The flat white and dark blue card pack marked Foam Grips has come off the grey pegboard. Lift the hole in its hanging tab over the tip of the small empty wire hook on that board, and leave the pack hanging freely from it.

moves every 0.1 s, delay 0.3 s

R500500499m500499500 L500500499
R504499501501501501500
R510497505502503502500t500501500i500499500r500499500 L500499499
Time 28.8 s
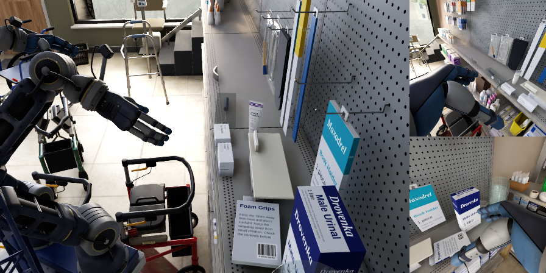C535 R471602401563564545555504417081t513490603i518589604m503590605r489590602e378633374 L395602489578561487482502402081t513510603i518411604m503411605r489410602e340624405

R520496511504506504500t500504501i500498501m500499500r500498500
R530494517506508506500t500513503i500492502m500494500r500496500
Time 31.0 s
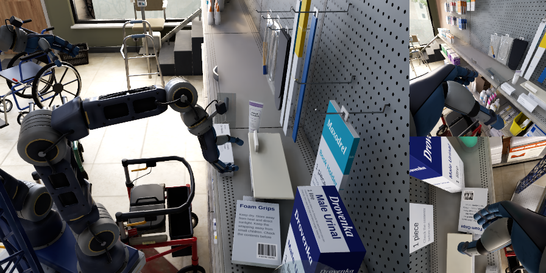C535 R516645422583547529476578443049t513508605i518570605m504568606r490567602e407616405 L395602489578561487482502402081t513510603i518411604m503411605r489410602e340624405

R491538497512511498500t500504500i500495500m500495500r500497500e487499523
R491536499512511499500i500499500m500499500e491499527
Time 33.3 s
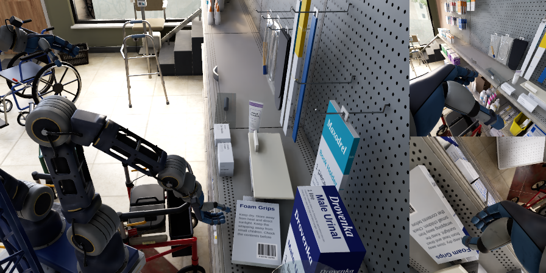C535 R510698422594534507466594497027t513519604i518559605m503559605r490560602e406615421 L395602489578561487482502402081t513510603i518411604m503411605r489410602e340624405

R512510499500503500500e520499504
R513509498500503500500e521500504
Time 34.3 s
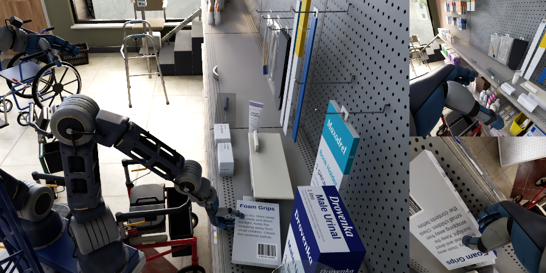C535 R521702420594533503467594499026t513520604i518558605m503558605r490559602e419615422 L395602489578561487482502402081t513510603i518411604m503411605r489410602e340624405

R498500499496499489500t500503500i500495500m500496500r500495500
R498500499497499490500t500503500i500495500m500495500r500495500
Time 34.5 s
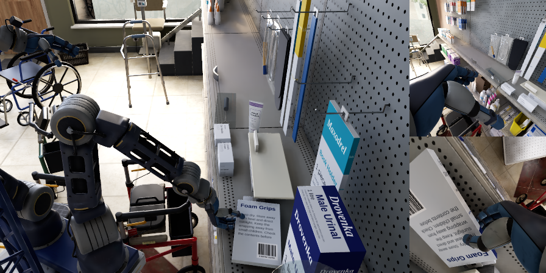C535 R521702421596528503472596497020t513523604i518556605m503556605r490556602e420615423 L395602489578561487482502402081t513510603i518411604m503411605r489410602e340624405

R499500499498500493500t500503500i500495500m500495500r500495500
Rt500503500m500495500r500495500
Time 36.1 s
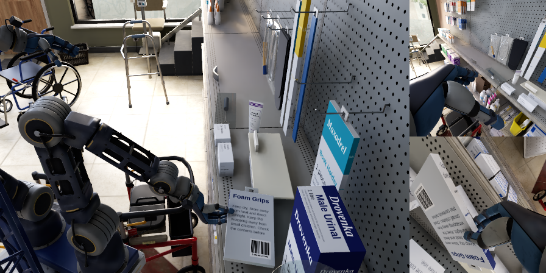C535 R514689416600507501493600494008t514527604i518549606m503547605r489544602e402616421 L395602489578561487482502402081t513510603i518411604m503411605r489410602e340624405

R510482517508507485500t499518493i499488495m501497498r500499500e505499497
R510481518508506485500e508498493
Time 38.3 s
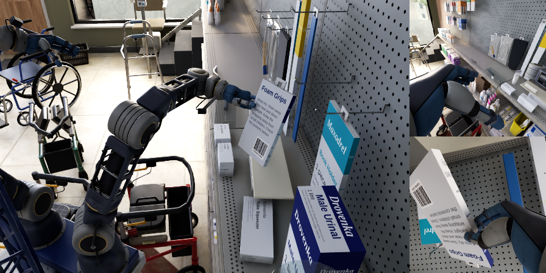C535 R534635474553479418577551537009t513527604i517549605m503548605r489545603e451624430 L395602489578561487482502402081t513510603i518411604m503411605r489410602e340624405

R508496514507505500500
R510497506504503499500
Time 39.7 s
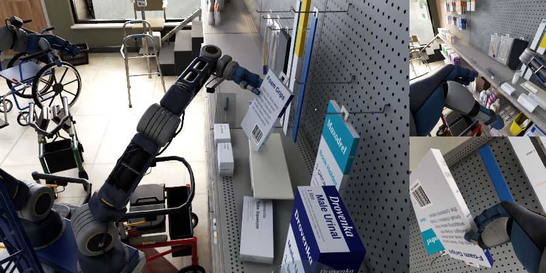C535 R539632486540498409582545535009t513527604i517549605m503548605r489545603e464638451 L395602489578561487482502402081t513510603i518411604m503411605r489410602e340624405

R511502500497500502500
R510502499498500501500
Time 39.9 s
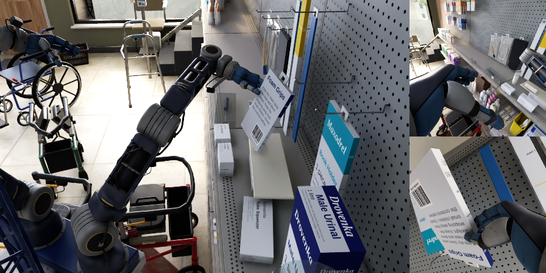C535 R540632486540497409582546535009t513527604i517549605m503548605r489545603e464639452 L395602489578561487482502402081t513510603i518411604m503411605r489410602e340624405

R509502499
R508503499
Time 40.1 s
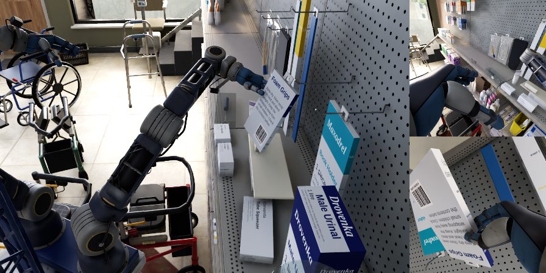C535 R543633487540495409581548533009t513527604i517549605m503548605r489545603e466642454 L395602489578561487482502402081t513510603i518411604m503411605r489410602e340624405

R506504499
R506505499
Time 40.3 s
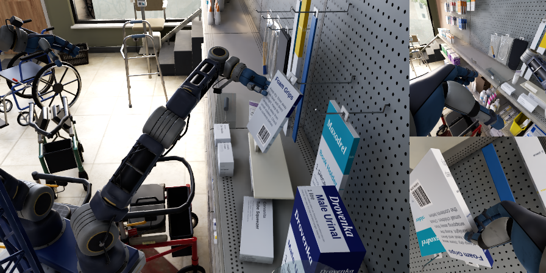C535 R546634487540494409581550532009t513527604i517549605m503548605r489545603e467643456 L395602489578561487482502402081t513510603i518411604m503411605r489410602e340624405

R507506499499500499500
R509505499500500496500
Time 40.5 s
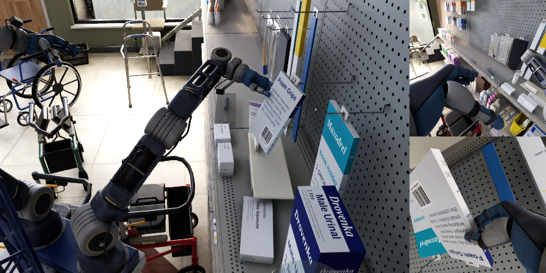C535 R548634487540494409581550532009t513527604i517549605m503548605r489545603e468645457 L395602489578561487482502402081t513510603i518411604m503411605r489410602e340624405

R511504499500500493500
R515504499500500490500
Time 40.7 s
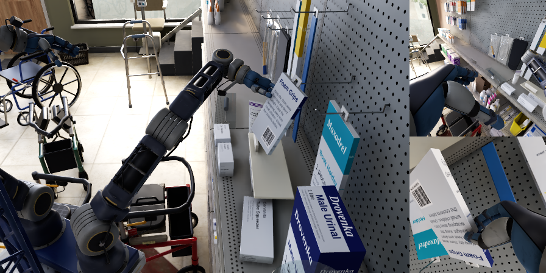C535 R549636487540494409581549532009t513527604i517549605m503548605r489545603e469646457 L395602489578561487482502402081t513510603i518411604m503411605r489410602e340624405

R517505499500500487500
R518504499500500486500
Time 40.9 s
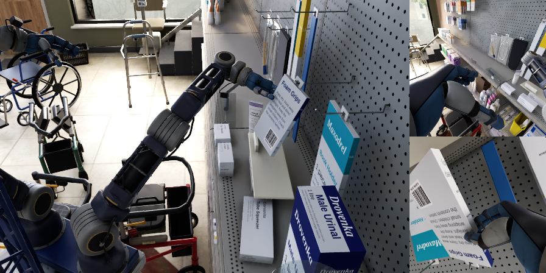C535 R551637487540493409582547532009t513527604i517549605m503548605r489545603e469647457 L395602489578561487482502402081t513510603i518411604m503411605r489410602e340624405

R518503499500500486500
R516503499500500487500
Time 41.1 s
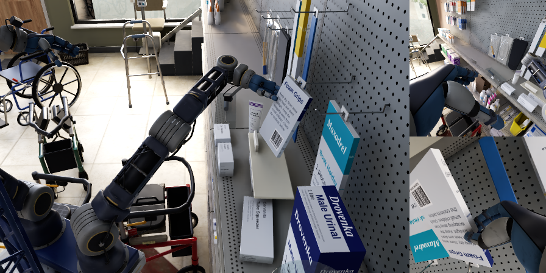C535 R555638488539490409585541532009t513527604i517549605m503548605r489545603e471648458 L395602489578561487482502402081t513510603i518411604m503411605r489410602e340624405

R514503499500499489500
R511503499500500492500
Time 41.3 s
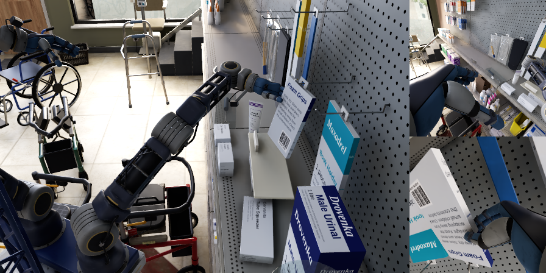C535 R559639488538486409589532532009t513527604i517549605m503548605r489546603e472650458 L395602489578561487482502402081t513510603i518411604m503411605r489410602e340624405

R507502499500500496500t498518493m500498499r501495498
R503501500
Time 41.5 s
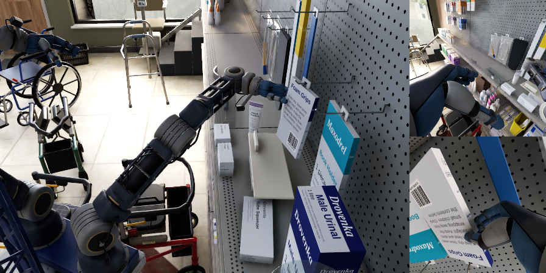C535 R563640488536482408592523532009t512527604i517549605m503548605r489546603e474653459 L395602489578561487482502402081t513510603i518411604m503411605r489410602e340624405

R500499499500500499500
hold
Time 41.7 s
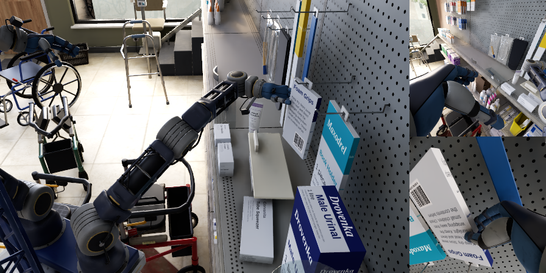C535 R566641488535480408593517532009t512527604i517549605m503548605r489546603e475655460 L395602489578561487482502402081t513510603i518411604m503411605r489410602e340624405

R499499498
hold
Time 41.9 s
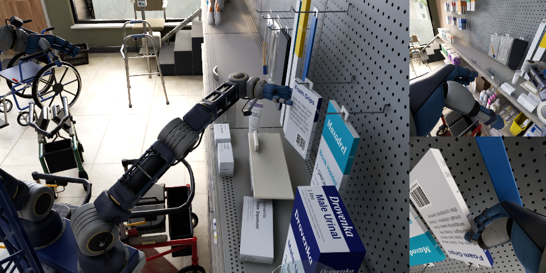C535 R567642488535480408593516532009t512527604i517549605m503548605r490546603e476657461 L395602489578561487482502402081t513510603i518411604m503411605r489410602e340624405

Rt498513496i500491497r500496498
Rt499505499i500497499m500499500r500499499
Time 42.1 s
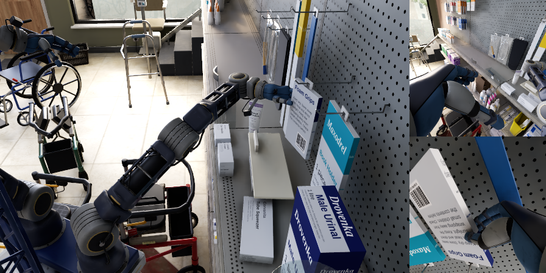C535 R566642488535480408593515532009t512527604i517549605m503548605r490546603e476657461 L395602489578561487482502402081t513510603i518411604m503411605r489410602e340624405

R498498499t500499500i500501500m500501500r500501500
R497498498t500497500i500503500m500504500r500503500
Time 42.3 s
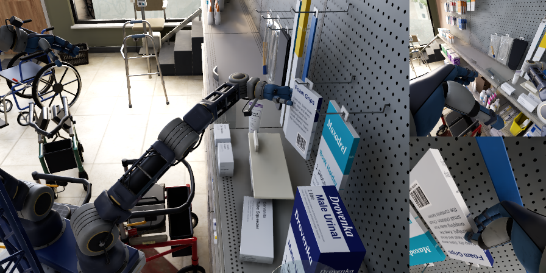C535 R567642488535480408593515532009t512527604i517549605m503548605r490546603e476657461 L395602489578561487482502402081t513510603i518411604m503411605r489410602e340624405

R496499498t500496500i500505500m500506500r500504500
Rt500492500i500510500m500510500r501512499
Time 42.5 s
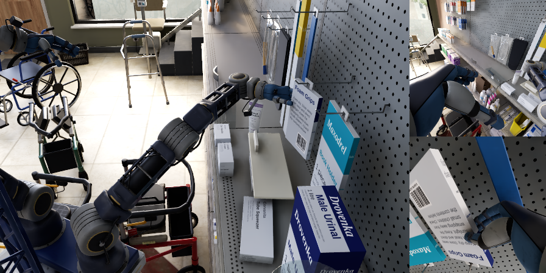C535 R567642488535480408593515532010t512526605i517549605m503548605r489546603e476657461 L395602489578561487482502402081t513510603i518411604m503411605r489410602e340624405

R498499500t500495500i501507500r501510499
R497500504t500498500r500508499
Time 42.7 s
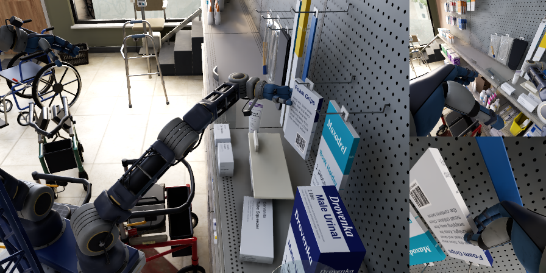C535 R566641488535480408593515532013t512525605i517550605m503550605r489547603e476656460 L395602489578561487482502402081t513510603i518411604m503411605r489410602e340624405

R495501509i501502500r500504500
R490502513
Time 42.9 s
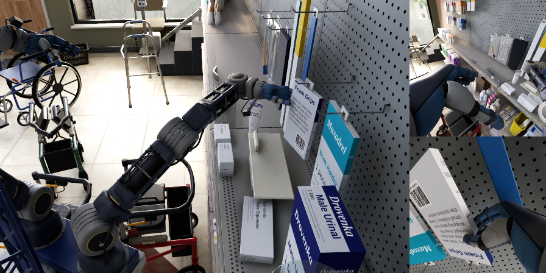C535 R566641488535480408593515532020t512522605i517555605m503554605r489551603e476655460 L395602489578561487482502402081t513510603i518411604m503411605r489410602e340624405

R485502513t500496500i500505500m500504500r500505500
R474501510i500504500
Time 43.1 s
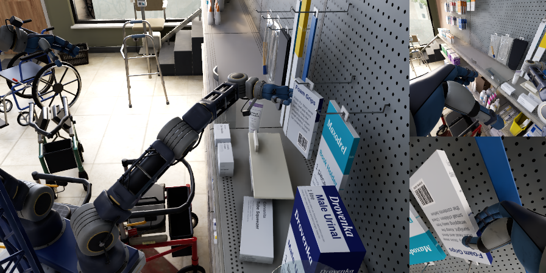C535 R565642489535480408593515532027t512519605i517559605m503559605r490558602e475656461 L395602489578561487482502402081t513510603i518411604m503411605r489410602e340624405

R465500505t500495500i500504500m500505500r500505500
R462499501t500495500i500504500m500505500r500505500
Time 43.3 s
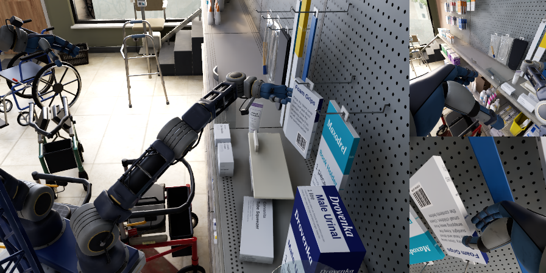C535 R564642492535480408593515532027t512519605i518560605m503559605r490560602e475657463 L395602489578561487482502402081t513510603i518411604m503411605r489410602e340624405

R465500501t501495500i500504500m500504500
R471500502t501495500i500504500m500504500r500504500
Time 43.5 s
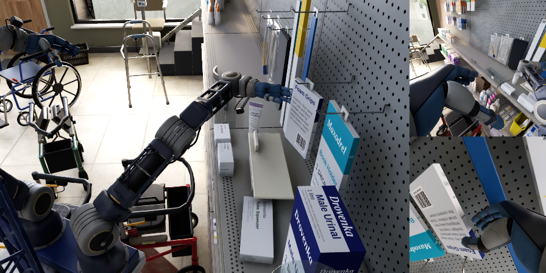C535 R559643494535480409593515532033t512517605i518563605m503562605r490563602e473655463 L395602489578561487482502402081t513510603i518411604m503411605r489410602e340624405

R477500501t500496500i500504500m500503500r500504500
R483499500e497495496
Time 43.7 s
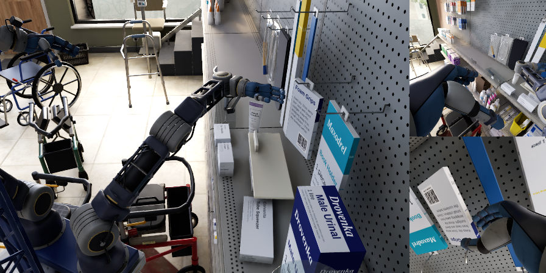C535 R550643495535479409593515532038t512514605i518564605m503565605r490565602e470649460 L395602489578561487482502402081t513510603i518411604m503411605r489410602e340624405

R488498500e500498497
R494499499e501499499
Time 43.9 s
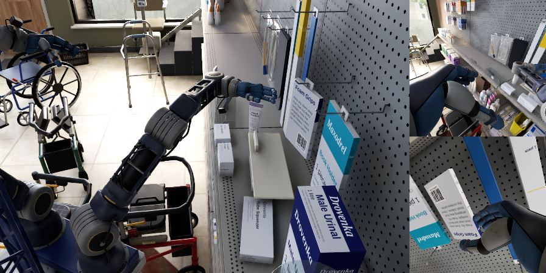C535 R544643495535480409593515532043t513511605i518567605m503567606r490568602e467645458 L395602489578561487482502402081t513510603i518411604m503411605r489410602e340624405

hold
hold
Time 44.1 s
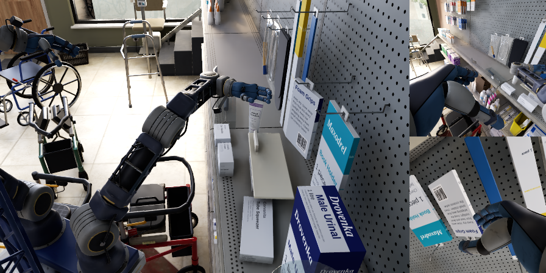C535 R540643496535480409593515532047t513509605i518569605m503569605r490570602e466644457 L395602489578561487482502402081t513510603i518411604m503411605r489410602e340624405

hold
hold
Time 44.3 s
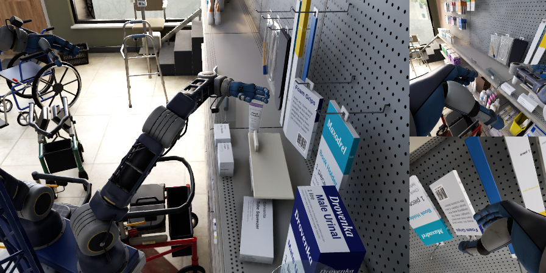C535 R539643496535480409593515532048t512509605i518570605m503569605r490570602e466643457 L395602489578561487482502402081t513510603i518411604m503411605r489410602e340624405

hold
hold
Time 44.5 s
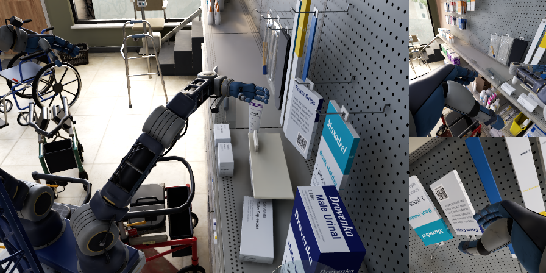C535 R539643496535480408593515532048t512509605i518570605m503569605r490570602e466643457 L395602489578561487482502402081t513510603i518411604m503411605r489410602e340624405

hold
hold
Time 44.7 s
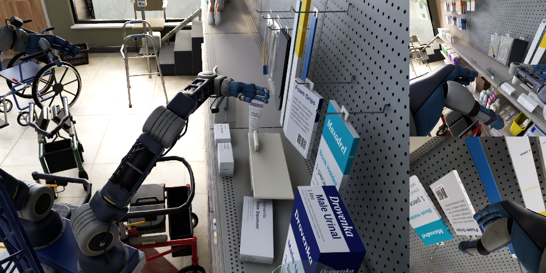C535 R539643496535480408593515532048t512509605i518570605m503569605r490570602e466643457 L395602489578561487482502402081t513510603i518411604m503411605r489410602e340624405

hold
hold
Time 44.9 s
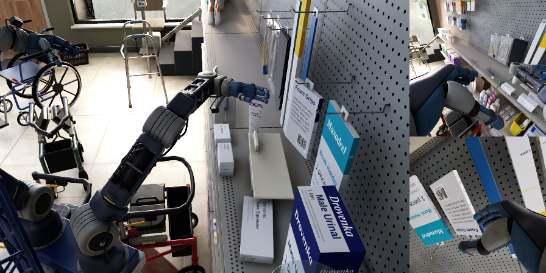C535 R539643496535480408593515532048t512509605i518570605m503569605r490570602e466643457 L395602489578561487482502402081t513510603i518411604m503411605r489410602e340624405

hold
hold
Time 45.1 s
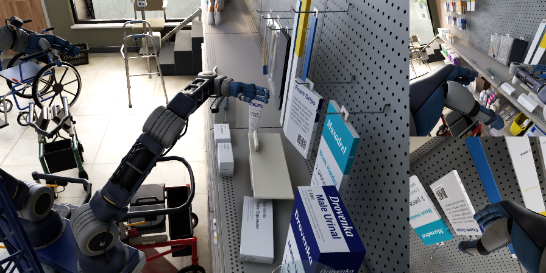C535 R539643496535480408593515532048t512509605i518570605m503569605r490570602e466643457 L395602489578561487482502402081t513510603i518411604m503411605r489410602e340624405

done
